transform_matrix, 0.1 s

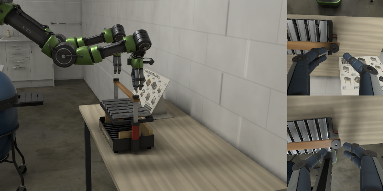R 706 -267 356, 0 0 -100, 1 -100 0, 42, tips 0 -30 145, 12 29 147, -12 29 147. L 702 127 357, 0 1 -100, 6 100 1, 42, tips 0 30 146, 12 -29 146, -12 -29 146. Base. Camera 249 -1731 728, 31 91 -26, 95 -31 2
right matrix: 1.000 0.005 0.000 0.706 0.005 -1.000 0.003 -0.267 0.000 -0.003 -1.000 0.356; gripper: 0.042; thumb: 0.000 -0.030 0.145; index: 0.012 0.029 0.147; middle: -0.012 0.029 0.147
left matrix: -0.998 0.059 -0.002 0.702 0.059 0.998 0.006 0.127 0.002 0.006 -1.000 0.357; gripper: 0.042; thumb: 0.000 0.030 0.146; index: 0.012 -0.029 0.146; middle: -0.012 -0.029 0.146
base: 0.000 0.000 0.000

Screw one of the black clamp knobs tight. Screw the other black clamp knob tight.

done
